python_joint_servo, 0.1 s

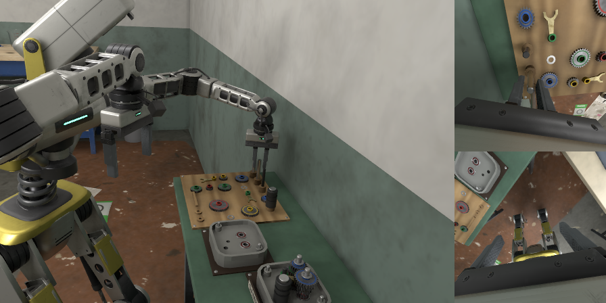R joints 114 24 -81 117 -61 96 -83, 289 -37 289, 0 0 -100, 0 -100 0, 110. L joints 91 75 -101 79 -88 81 -71, 433 502 80, 0 0 -100, -97 -25 0, 24. Torso joints 392. Base. Camera 719 -609 621, -32 86 -40, 93 37 5
right.servo_j([1.998, 0.411, -1.409, 2.036, -1.069, 1.677, -1.457])
right.gripper.move(0.110)
left.servo_j([1.586, 1.301, -1.755, 1.378, -1.530, 1.407, -1.241])
left.gripper.move(0.024)
torso.move(0.392)
base.move(0.000, 0.000, 0.000)

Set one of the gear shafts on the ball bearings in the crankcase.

right.servo_j([1.995, 0.412, -1.411, 2.040, -1.072, 1.674, -1.455])
left.servo_j([1.586, 1.298, -1.774, 1.376, -1.526, 1.387, -1.241])
torso.move(0.393)
